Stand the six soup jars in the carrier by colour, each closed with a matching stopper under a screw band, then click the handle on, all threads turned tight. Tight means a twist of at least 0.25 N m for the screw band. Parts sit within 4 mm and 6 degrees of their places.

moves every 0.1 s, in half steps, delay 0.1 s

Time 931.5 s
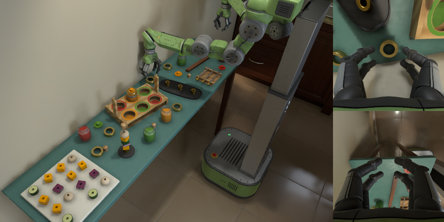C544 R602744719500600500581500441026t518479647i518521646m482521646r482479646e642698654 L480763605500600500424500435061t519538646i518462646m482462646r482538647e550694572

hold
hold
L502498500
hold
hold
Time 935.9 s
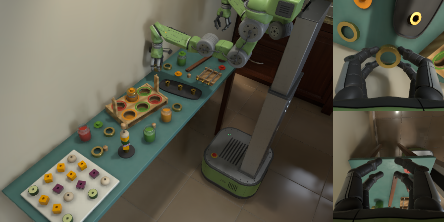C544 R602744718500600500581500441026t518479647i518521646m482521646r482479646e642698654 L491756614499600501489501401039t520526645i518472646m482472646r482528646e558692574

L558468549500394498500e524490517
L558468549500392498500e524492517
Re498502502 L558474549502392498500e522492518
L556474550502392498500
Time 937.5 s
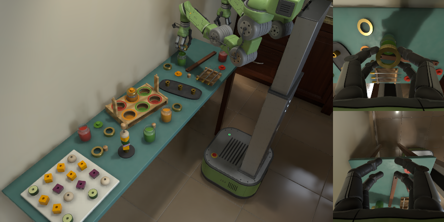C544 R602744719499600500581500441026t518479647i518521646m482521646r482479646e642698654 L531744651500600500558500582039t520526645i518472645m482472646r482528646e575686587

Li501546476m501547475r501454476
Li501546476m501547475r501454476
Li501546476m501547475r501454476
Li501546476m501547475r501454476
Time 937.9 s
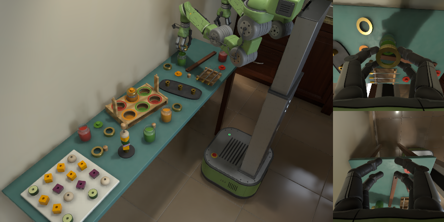C544 R602744719499600500581500441026t518479647i518521646m482521646r482479646e642698654 L531745651500600501556499583039t520526645i518472645m482472646r482528646e575687587

Li501546476m501547475r501454476
Li501546476m501547475r501454476
Li502546476m502547475r502454476
L500500496t498469486i502546476m502547475r502454476
Li502546476m502547475r502454476
Li502546476m502547475r502454476
Li502546475m502547475r502454475
Li502546475m502547475r502454475
L500508498i502546475m502547475r502454475
L496524500498500500500i502546475m502547475r502454475
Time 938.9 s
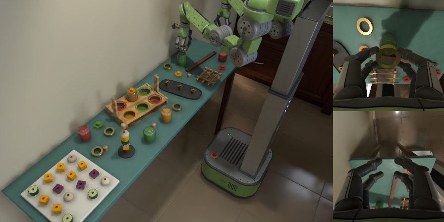C544 R602744719499600500581500441026t518479647i518521646m482521646r482479646e642698654 L531745651500600501556499583039t519527645i518472645m482472646r482528646e575687587

L496538500i502546475m502547475r502454475
L498546498i502546475m502547475r502454475
L500540498i502546475m502547475r502454475
L500526496i502546475m502547475r502454475
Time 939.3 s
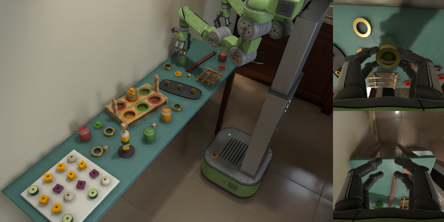C544 R602744719499600500581500441026t518479647i518521646m482521646r482479646e642698654 L530753652501600499556500583039t519527645i518472645m482472646r482528646e574689588

L502516496i502546475m502547475r502454475
L504518496i502546475m502547475r502454475
L504514496i502546475m502547475r502454475
Li502546476m502547475r502454476
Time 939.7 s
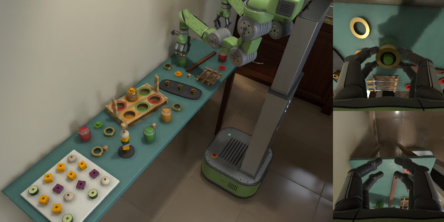C544 R602744719499600500581500441026t518479647i518521646m482521646r482479646e642698654 L530756651500600500556500583039t519527645i518472645m482472645r482528646e574691588

L502510498i502546476m502547475r502454476
Li502546476m502547475r502454476
Li502546476m502547475r502454476
L502510496500518500500i502546476m502547475r502454476
L502510496500550500500i502546476m502547475r502454476
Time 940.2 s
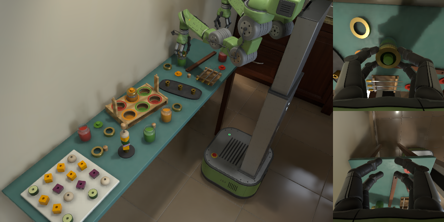C544 R602744718499600500581500441026t518479647i518521646m482521646r482479646e642698654 L530756651500600500557500582039t519527645i518472645m482472645r482528646e574691588

L502510498500582500500i502546476m502547475r502454476
L502510498500606498500i502546476m502547475r502454476
L502510498500618498500i502546476m502547475r502454476e498524500
Re500494500 L502510498500624498500i502546476m502547475r502454476e500528500
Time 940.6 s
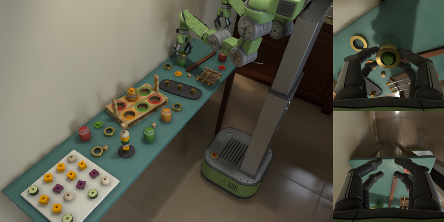C544 R602744718499600500581501441026t518479647i518521646m482521646r482479646e642698654 L530756651500600500594500535039t519527645i518472645m482472645r482528646e574693588

Re500490500 L502510496500624500500i502546476m502547475r502454476e500528500
L502510498500624500500i502546476m502546476r502454476
L502510498498624500500i502546476m502546476r502454476
L502510498498624498500i502546476m502546475r502454476
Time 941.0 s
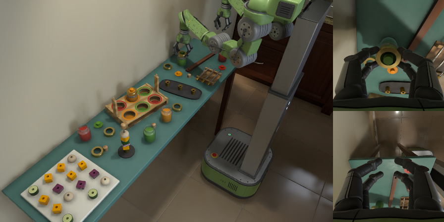C544 R602744718499600500581500441026t518479647i518521646m482521646r482479646e642697654 L530757651499600500588501452039t519527645i518472645m482472645r482528646e574698587

L502510498498622498500i502546476m502546475r502454476
L502510498500624498500i502546476m502546475r502454476
L502510498500624500500i502546476m502546476r502454476
L502510498500624500500i502545476m502546476r502454476
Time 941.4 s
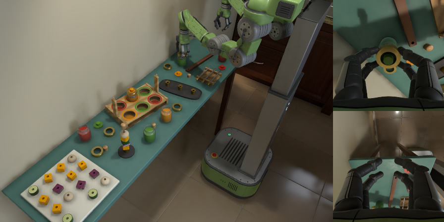C544 R602744718499600500581500441026t518479647i518521646m482521646r482479646e642697654 L530757651500600500521500402039t519527645i518472645m482472645r482528646e574701588

L502510498498624500500i502545476m502546476r502454476
L502510498498624500500i502545476m502546476r502454476
L502510498500624500500i502545476m502546476r502454476
L502510498500622498500i502545476m502546476r502454476
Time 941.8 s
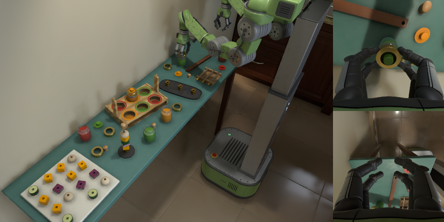C544 R602744718499600500581500441026t518479647i518521646m482521646r482479646e642697654 L530757651499600500439500421039t519527645i518472645m482472645r482528646e574704588

L502510498498622500500i502545476m502546476r502454476
L504510498498624500500i502545476m502546476r502454476
L504510498500624500500i502545476m502546476r502454476
L504510498500624498500i502545477m502546476r502454476
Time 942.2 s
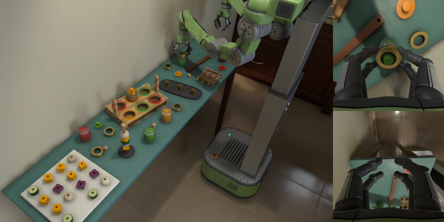C544 R602744719499600500581500441026t518479647i518521646m482521646r482479646e642697654 L530757651500600500400500494039t519527645i518472645m482472645r482528646e574706588

L504510498500624500500i502545476m502546476r502454476
L504510498500624500500i502545476m502546476r502454476
L504510498500624500500i502545476m502546476r502454476
L504510498498624500500i502545477m502546476r502454476
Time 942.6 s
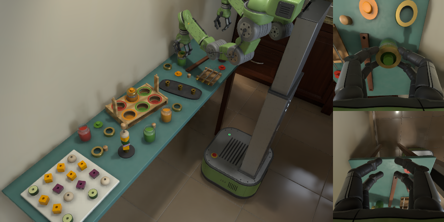C544 R602744718499600500581500441026t518479647i518521646m482521646r482479646e642697654 L530757651500600500431500572039t519527645i518472645m482472645r482528646e573709589

L504510496498616500500i502545476m502546476r502454476
L504510496500602500500i502545476m502546476r502454476
L504510496500572500500i502545476m502546476r502454476
L504510496500536498500i502545476m502546476r502454476
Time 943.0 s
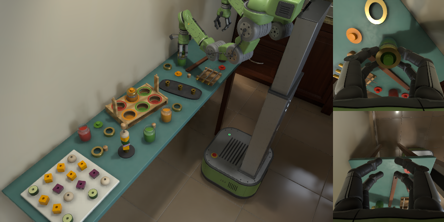C544 R602744719499600500581500441026t518479647i518521646m482521646r482479646e642697654 L530757651499600500500500600039t519527645i518472645m482472645r482528646e573711589

L504510496500512498500i502545476m502546476r502454476
Li502545476m502546476r503454476
Li503545476m503546476r503454476
L504502496i503545476m503546476r503454476
L502492496i503545476m503546476r503454476
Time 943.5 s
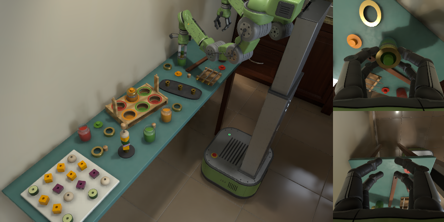C544 R602744719499600500581500441026t518479647i518521646m482521646r482479646e642697654 L530757651500600500509500600039t519527645i518472645m482472645r482528646e573711589

L500486498500484500500i503545477m503546476r503454476
L500486498500452500500i503545476m503546475r503454475
L502490498500422500500i503545476m503546475r503454475
L502496496500400500500i503545476m503546475r503454475
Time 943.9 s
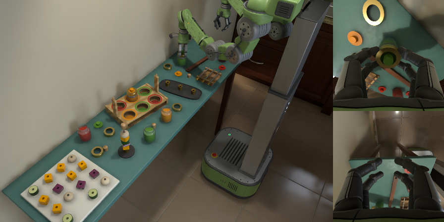C544 R602744719500600500581500441026t518479647i518521646m482521646r482479646e642697654 L530756652500600500495500600039t519527645i518472645m482472645r482528646e573710589

L502496498500388502500i503545476m503546476r503454476
L502496498500384502500i503545476m503546476r503454476
L500496498500384500500i503545476m503546475r503454475
L500498498502384500500i503545476m503546475r503454475
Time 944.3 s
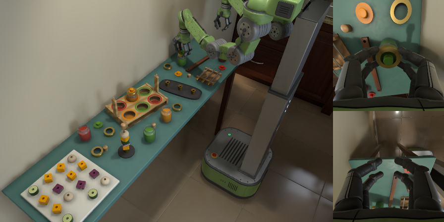C544 R602744719499600500581500441026t518479647i518521646m482521646r482479646e643697654 L530756651500600500428500569039t519527645i518472645m482472645r482528646e574707589

L500498498500384500500i503545476m503546475r503454475
L502496498500384500500i503545476m503546476r503454476
L502496496500384500500i503545476m503546476r503454476
L502496496500384500500i503545476m503546475r503454475e500490500
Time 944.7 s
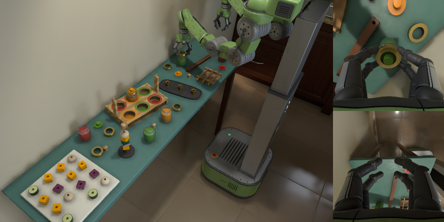C544 R602744719500600500581500441026t518479647i518521646m482521646r482479646e642697654 L530756652500600500400500494039t519527645i518472645m482472645r482528646e574704589

L500496498500384500500i503545476m503546475r503454475
L502498498500384500500i503545476m503546475r503454475
L502496498500384500500i503545476m503546476r503454476
L502496496500384500500i503545476m503546476r503454476
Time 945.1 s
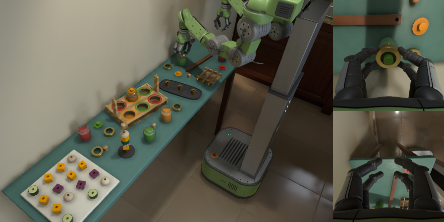C544 R602744719500600500581500441026t518479647i518521646m482521646r482479646e642697654 L530756651500600500437500423039t519527645i518472645m482472645r482528646e574701588

L500498496500392502500i503545476m503546475r503454475
L502502498500406502500i503545476m503546475r503454475
L502510498502432500500i503545476m503546475r503454475
L502520496502466500500i503545476m503546475r503454475
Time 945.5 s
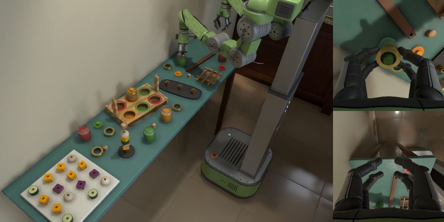C544 R602744719499600500581500441026t518479647i518521646m482521646r482479646e642697654 L530756651500600499507499400039t519527645i518472645m482472645r482528646e574698588

L503528494i503545476m503546475r503454475
L505536491i503545477m503546476r503454476
L505542489
L505542491
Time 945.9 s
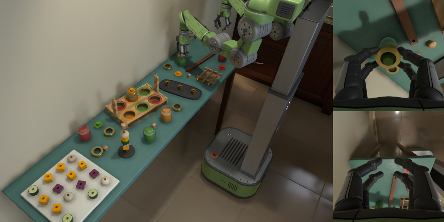C544 R603744718499600500581501441026t518479647i518521646m482521646r482479646e642697654 L530757651499600501522501403038t519527645i518472645m482472645r482528645e574698587

L505542491
hold
hold
L505542491496532496500
L505542491496568496500
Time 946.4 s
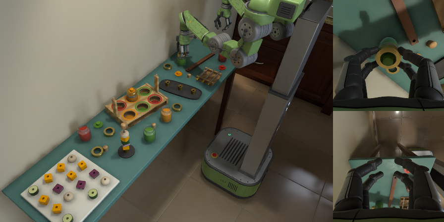C544 R603744718499600500581501441026t518479647i518521646m482521646r482479646e642697654 L530758651499600502522502403038t519527645i518472645m482472645r482528645e574698587

L505544491496596498500
L505544491496612498500
L505544489496620498500
L505544491496620498500
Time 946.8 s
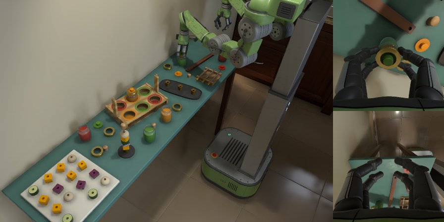C544 R603744718499600500581501441026t518479647i518521646m482521646r482479646e642697654 L530758651498600501465501406038t519527645i518472645m482472645r482528645e574700588

L505544491496620498500
L505544491496620496500
L505544491496622496500
L505544491496622498500
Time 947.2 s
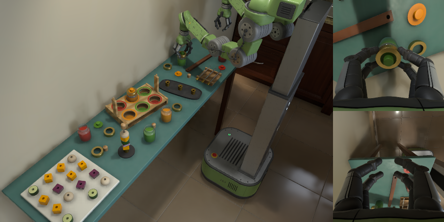C544 R603744718499600500581501441026t518479647i518521646m482521646r482479646e642697654 L530758651499600502407499463038t519527645i518473645m482472645r482528645e574703588

L507544491496622498500
L507546491496620498500
L507546491496620498500
L507546489496620498500
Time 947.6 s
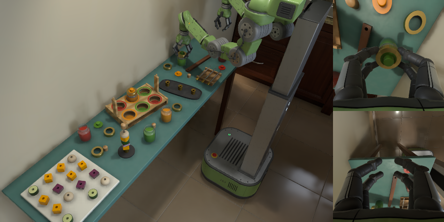C544 R603744718499600500581501441026t518479647i518521646m482521646r482479646e642697654 L530758652499600502410498544038t519527645i518473645m482472645r482528645e574706588

L507546489496622498500
L505546489496618498500
L496500500500476500500
hold
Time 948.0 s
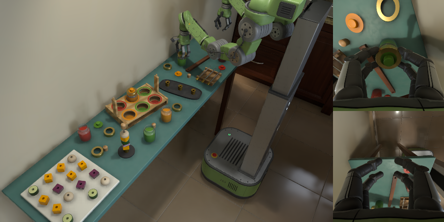C544 R603744718499600500581501441026t518479647i518521646m482521646r482479646e642697654 L530758652499600502470498595038t520527645i518473645m482473644r482528645e573708588

hold
hold
hold
L499486490500498498500
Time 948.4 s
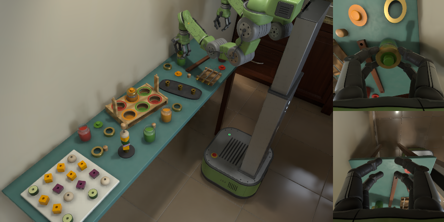C544 R602744719500600500581500441026t518479647i518521646m482521646r482479646e642697654 L530758652499600501442498582038t520527645i518473645m482473645r482528646e574707588

L490468483498492498500
L466446468498472498500
L445440448500452500500
L427444426500432500500
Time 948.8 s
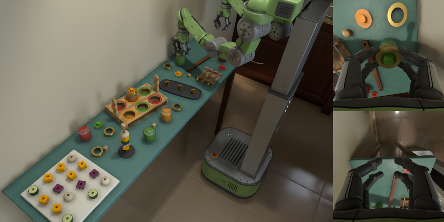C544 R602744719499600500581500441026t518479647i518521646m482521646r482479646e642697654 L527752649500600500435500576038t520527645i518473645m482472645r482528646e572704588

L417454409500420500500
L412462400500414500500
L413470396500410500500
L417476395500408500500
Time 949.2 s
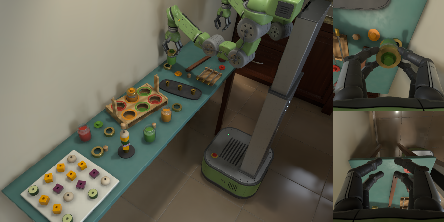C544 R602744719499600500581500441026t518479647i518521646m482521646r482479646e642697654 L510743632500600501405500532038t520527645i518473645m482472645r482528646e566698581

L419482391498408500500
L422488388498408500500
L426490384500408500500
L432494383500408500500
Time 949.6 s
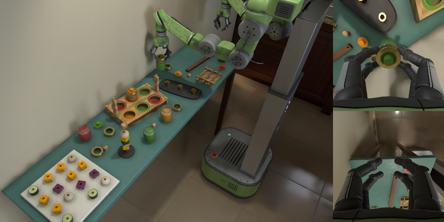C544 R602744719499600500581500441026t518479647i518521646m482521646r482479646e643697654 L493739610500600500405500468038t520527645i518473645m482472645r482528646e559693572

L435496379498408500500e467488458
L439502378498410500500e467492458
L446506382498412500500e469492455
L456510399500426502500
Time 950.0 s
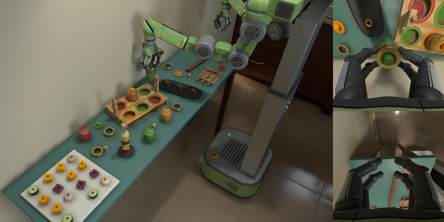C544 R602744718499600500581500441026t518479647i518521646m482521646r482479646e643698654 L479739586501600501444501417038t520527645i518473645m482472645r482528646e552690563

L469512423498444502500
L484512454498466500500
L493508477498482502500
L501506492
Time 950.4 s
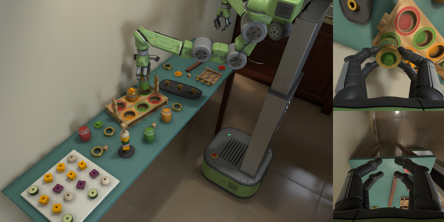C544 R602744718500600500581500441026t518479647i518521646m482521646r482479646e642697654 L472742569501600500484501401038t520527645i518473645m482472645r482528646e547689557

hold
hold
L502498500
L502498500
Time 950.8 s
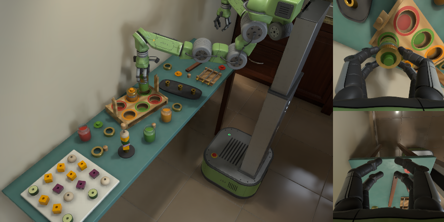C544 R602744718500600500581500441026t518479647i518521646m482521646r482479646e642697654 L472743568500600500487500401038t520527645i518473645m482472645r482528646e548689556

hold
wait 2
L504496502
hold
L504496502
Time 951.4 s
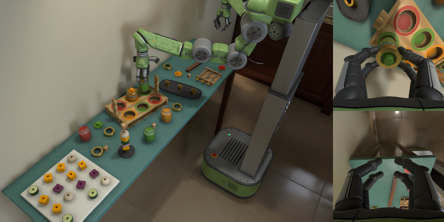C544 R602744718500600500581500441026t518479647i518521646m482521646r482479646e642697654 L472744568500600500486500401038t520527645i518473645m482472645r482528646e548690556

hold
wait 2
L506500499
L508506501500500498500
L508522501
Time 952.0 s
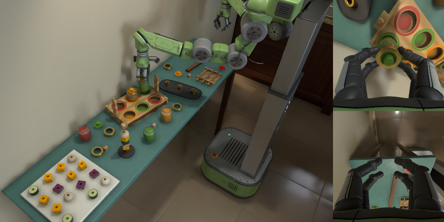C544 R602744718500600500581500441026t518479647i518521646m482521646r482479646e642697654 L472744568500600500486500401038t520527645i518473645m482472645r482528646e548690556

L504536500
L504544500
L504542500
L504532500
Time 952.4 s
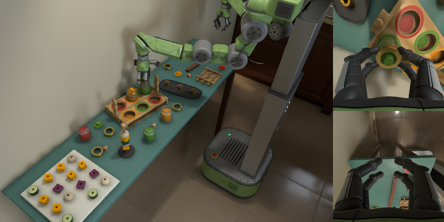C544 R602744718500600500581500441026t518479647i518521646m482521646r482479646e642697654 L472751568501600500486500401038t520527645i518473645m482472645r482528646e548693556

L502518500
hold
L504498500
hold
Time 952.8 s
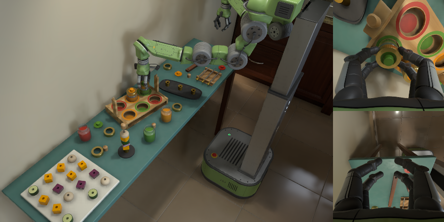C544 R602744718500600500581500441026t518479647i518521646m482521646r482479646e642697654 L472756569501600500486500401038t520527645i518473645m482472645r482528646e549695556

hold
L502500500t499476491i500536484m500536484r500463484
Lt500492498i500513497m500514497r500486497
Lt500501500i500500501m500500501r500500501
Lt500501500i500499500m500499500r500501500
Lt499501500i500499500m500499500r500501500
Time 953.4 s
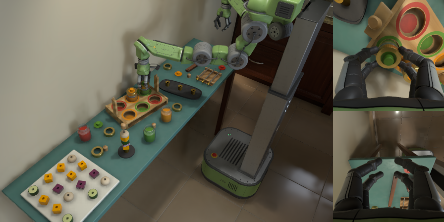C544 R602744718499600500581500441026t518479647i518521646m482521646r482479646e642697654 L473755569500600500486500401043t520529645i518471646m482471646r482530647e549695556

Lt499502499i500499499m500498499r500501499
Lt499505500i500496500m500496500r500504500
Lt499506501i500494500m500495501r500505500
Li500493500m500495501r500506500
Li500497501m500497501r500503500
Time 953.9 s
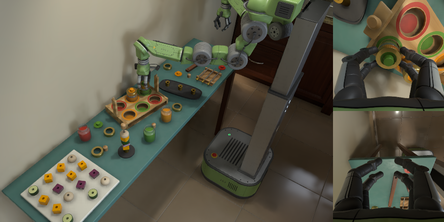C544 R602744718500600500581500441026t518479647i518521646m482521646r482479646e642697654 L473756569501600500486500401050t519533645i518467646m482467646r482533646e549695556

hold
hold
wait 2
L502492500
L502468500
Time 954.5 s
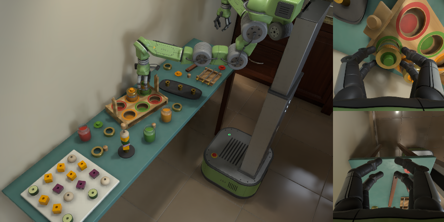C544 R602744718500600500581500441026t518479647i518521646m482521646r482479646e642697654 L473756569501600500486500401056t519536646i518464647m482464647r482536646e549695556

L504438500
L507404509
L513390525
L529416561500498500500
